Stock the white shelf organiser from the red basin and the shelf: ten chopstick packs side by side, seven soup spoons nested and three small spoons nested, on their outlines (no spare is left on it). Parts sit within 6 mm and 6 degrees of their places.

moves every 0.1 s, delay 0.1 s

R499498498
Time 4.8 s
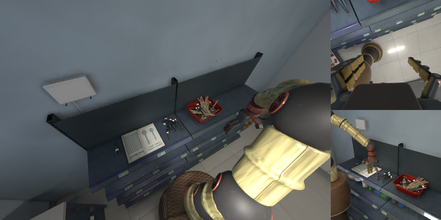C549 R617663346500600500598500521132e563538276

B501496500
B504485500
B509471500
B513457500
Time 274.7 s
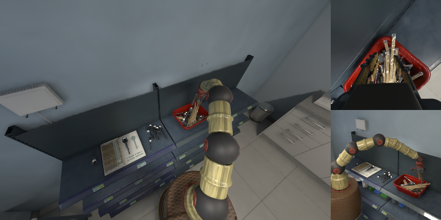C549 R578705448498598521595508470042e562587341

hold
hold
R501503505
R503509511
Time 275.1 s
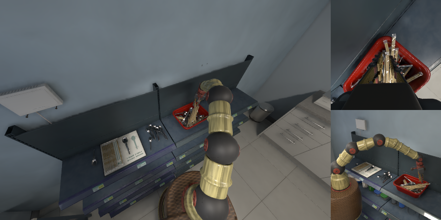C549 R578706448498598521595508471020e562588342

R504512514500500501500
R504511512
R502509507
R500507502
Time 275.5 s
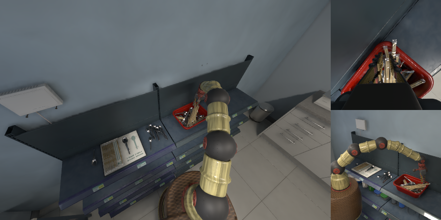C549 R580711453497598520595509471020e564596346

R499505500
R499505499
R500502500
R500502499
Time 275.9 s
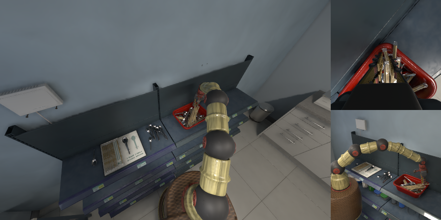C549 R580713455497598521595509471020e564598347

R500502498
R499502495
R496503491
R494504485
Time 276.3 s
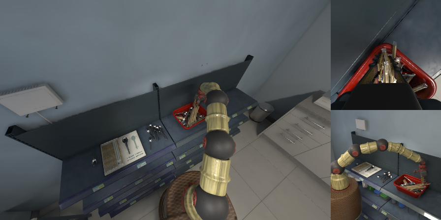C549 R580714454497598521595509471020e564597347

R493504481
R493502479
R492501479
R492502480
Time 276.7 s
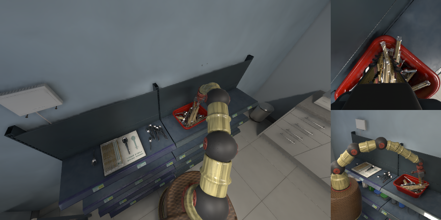C549 R578716447497598521595509471021e563592343

R494501484
R495502487
R497500493
hold
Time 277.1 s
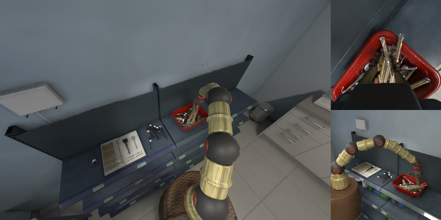C549 R576717442497598522595509471021e562589341

hold
R499499498500500500480
hold
hold
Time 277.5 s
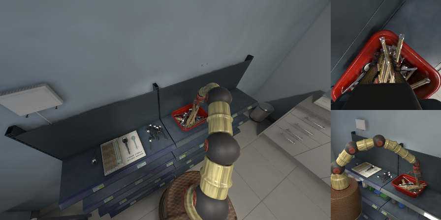C549 R576717441497598521595509471021e562589341

hold
hold
hold
hold
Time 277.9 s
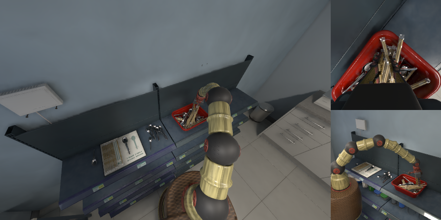C549 R576717441497598521595509471009e562589341

hold
hold
hold
hold
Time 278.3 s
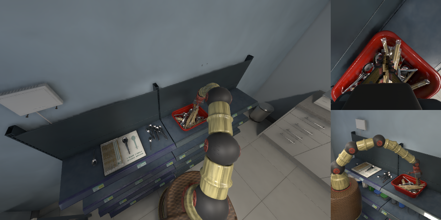C549 R576717441497598521595509471000e562589341

hold
hold
R501490497500500500517
R503481496500501500500
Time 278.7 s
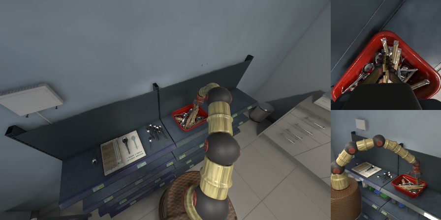C549 R576717441497598521595509471000e562588341

R509474497501506498500
R515475497502511496500
R516478499502512495500
R513484499501510496500
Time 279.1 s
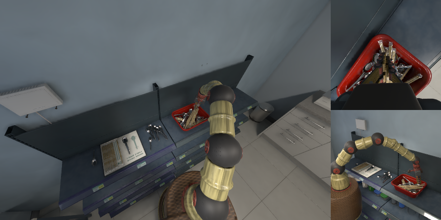C549 R580708440503597523592506461002e562582337

R507490500500506498500
hold
hold
hold
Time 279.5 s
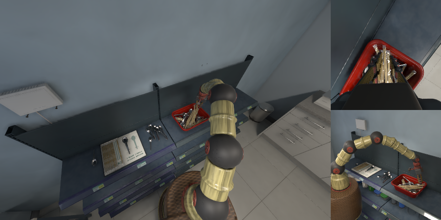C549 R583706441507597523589504455023e562582337

hold
hold
hold
hold
hold
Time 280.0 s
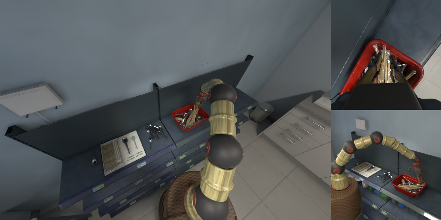C549 R583705441507597523589504455023e562582337

R501497496499496500540
R504497494497490499540
R507497491494484499540
R508497490492480500540
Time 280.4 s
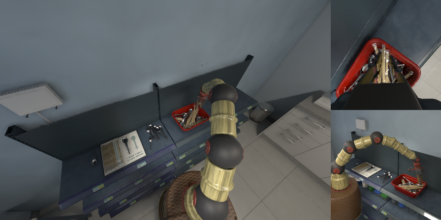C549 R585705439505598519594502467023e563582337

R510497488491476500540
R511497488491474500540
R510497488491476499540
R508497489492479499540
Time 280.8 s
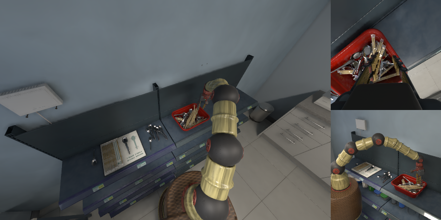C549 R589705435500600507600500501051e567585339

R506497491494484499540
R504498493496489500540
R502498496498495500540
R500497498499498500532
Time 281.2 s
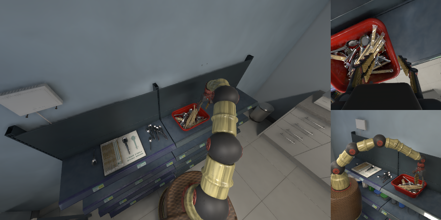C549 R592704432500600501598500519087e568587340

hold
hold
hold
hold
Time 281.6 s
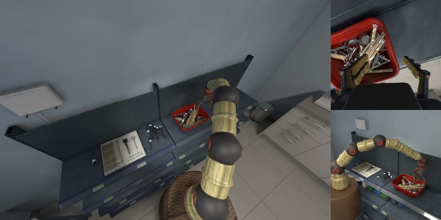C549 R592704432500600500598500519110e568587340

hold
R496499500501505498460
R492499503503511495460
R486500506504517492460
R482500508505521490500
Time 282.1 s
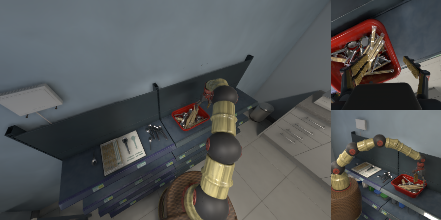C549 R590705433505600502600495509110e564586340

R480501509506524489460
R480501509507526488460
R481501509506525488460
R484500508506522490460
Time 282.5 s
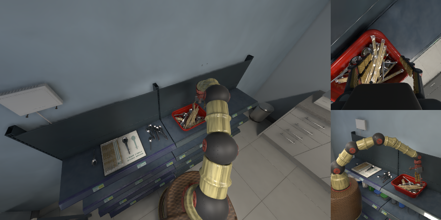C549 R582706438522597506594480473082e555587342

R488500505505517493460
R492499502503512495460
R495498500501506497463
hold
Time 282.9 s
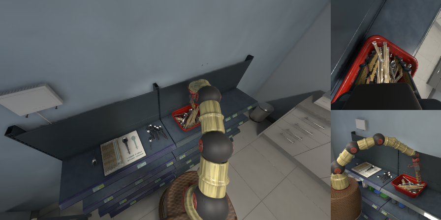C549 R578706440533594505583473451046e550590344

hold
R500499498
hold
hold
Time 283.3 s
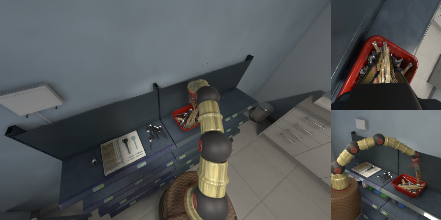C549 R578707440534594505583473451023e550590344

R502505499501499501500
R505513499501499502500
R507518499501499502500
R507517500
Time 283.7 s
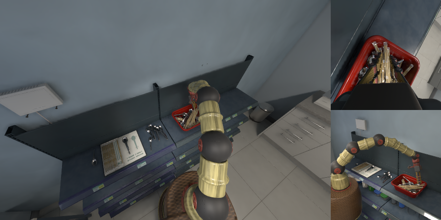C549 R579711441532595505584475452023e552593345

R505513500
R503509499
hold
R500502498500500500478
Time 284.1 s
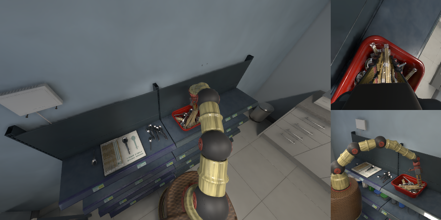C549 R581716441531595506584476452022e553595346

hold
hold
hold
hold
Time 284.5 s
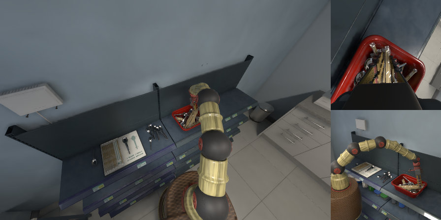C549 R582717441531595506584476452017e553596347

hold
hold
hold
hold
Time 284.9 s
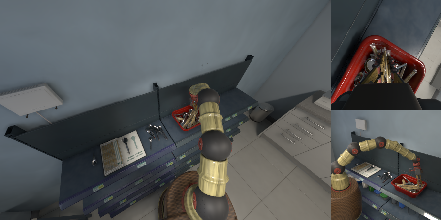C549 R582717441531595506584475452006e553596346

hold
hold
hold
R499488498
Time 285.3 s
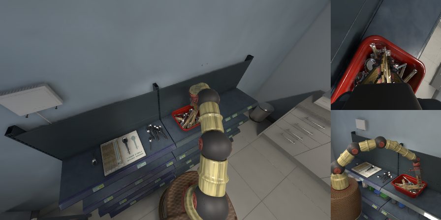C549 R581717441531595506584475452006e553596346

R499479498499500502500
R497472498498499511500
R494473495496498520500
R486474493495493522500
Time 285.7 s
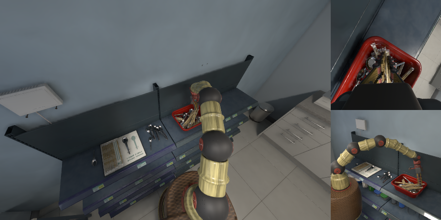C549 R581709441522597505587483453005e557590344

R475477489495486519500
R458484482497478511500
R445490475499473504500
R436495471499471500500
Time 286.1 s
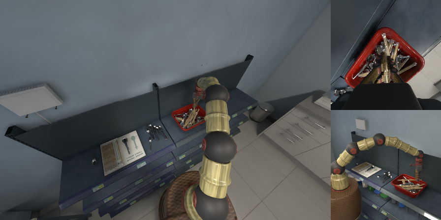C549 R567702435500600501597500476005e553582339

R436496471499470500500
R439498472499470501500
R444498473499472501500
R450497476499475501500
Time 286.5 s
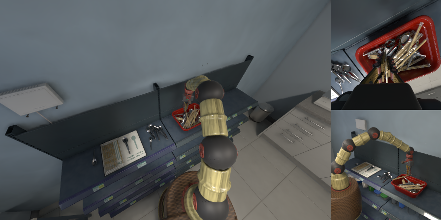C549 R543700424500600501598500519005e543574333

R458497480500479501500
R469498486500485501500
R479498490500490500500
R490499494499495500500
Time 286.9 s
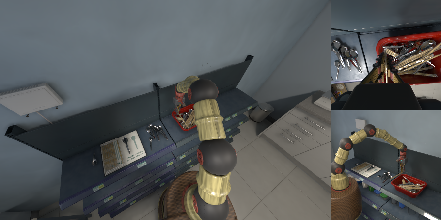C549 R526700417500600501590500545005e536571330

hold
R502498500500500501500
hold
hold
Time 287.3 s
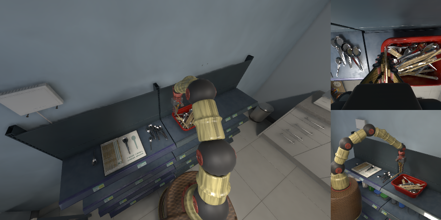C549 R525700416500600500588500547005e536571329

hold
hold
R502499499
hold
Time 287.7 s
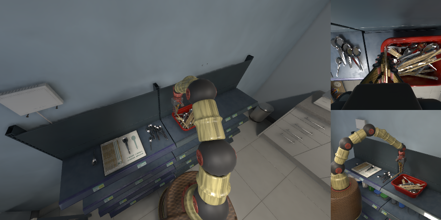C549 R525700416500600500588500547005e536571329

hold
R501498499
R501498499
hold
R496499497
R488500493
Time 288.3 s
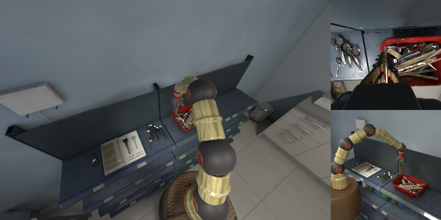C549 R525700417500600500588500547005e536571329

R476502487
R465503482
R454504477
R446505473
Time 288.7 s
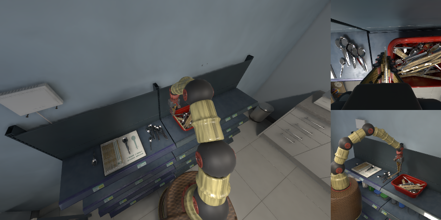C549 R513702411500600500588500547005e529570326

R442506471
R441506470
R442506471
R442506471
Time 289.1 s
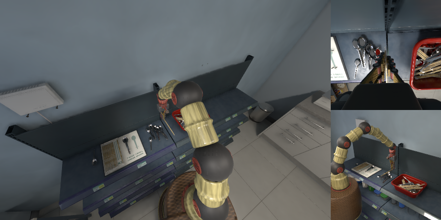C549 R489705400500600501588499547005e517569322

R442506471
R442507471
R442507470
R442506470
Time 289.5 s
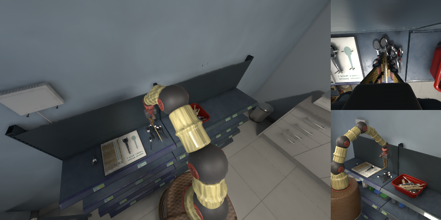C549 R465708388501600501588499547005e504571317

R441505471
R441506471
R442507471
R442506471
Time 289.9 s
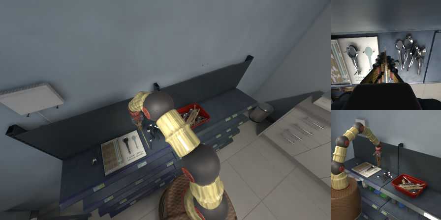C549 R440712376501600500588499547005e491576313

R442505472
R442505471
R442506471
R442506471
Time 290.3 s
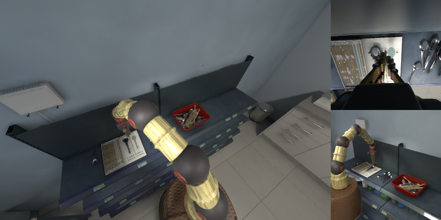C549 R415715364501600500588499547005e478583308

R447506474
R455506477
R467508483
R479511489
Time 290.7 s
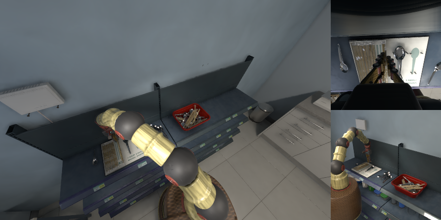C549 R394718354501600500588499547005e468592304

R489514494
R496515497
R500512499
hold
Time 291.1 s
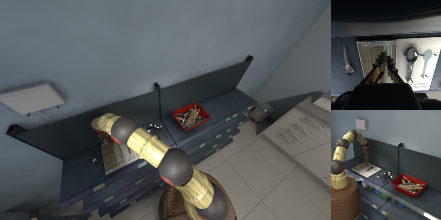C549 R389725351500600500588500547005e464598304

hold
hold
hold
R501498499
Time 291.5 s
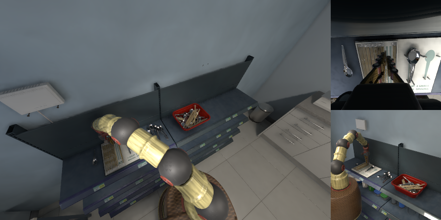C549 R389726351500600500588500547005e464598304

hold
R501499499501500499500
R502499500503500497500
R502500501506500494500
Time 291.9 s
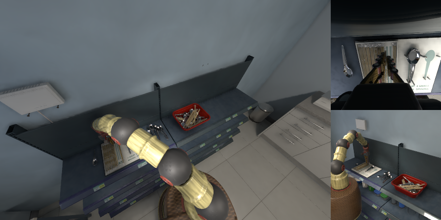C549 R389726351501600501588499547005e463598303

R501500502508499492500
R501502502508499492500
R501504502506500495500
R502507500503500497500
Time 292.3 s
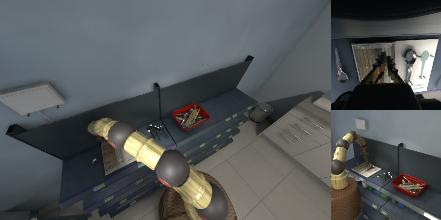C549 R389727353511599511587485547005e460603301

R502507500
R502505500501500500515
R502502499
R501499498500500500500
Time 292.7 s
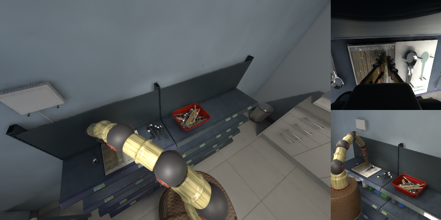C549 R389731353513598513587482546005e459605301

hold
hold
hold
R502497500
